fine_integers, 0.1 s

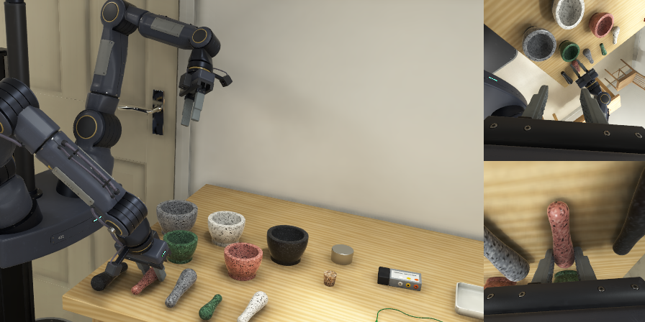R 507 -125 17, -4 51 -86, -100 -7 0, 30. L 407 165 302, 19 -57 -80, 77 -41 48, 49. Camera 1241 -1147 747, -43 84 -34, 88 48 6
50696,-12477,1658,-19952,18627,5480,2961,40664,16522,30228,22139,11653,-1370,4883

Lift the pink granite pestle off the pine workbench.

50684,-12471,2985,-20038,18507,5416,34,40873,16310,30170,22215,11683,-1329,4883
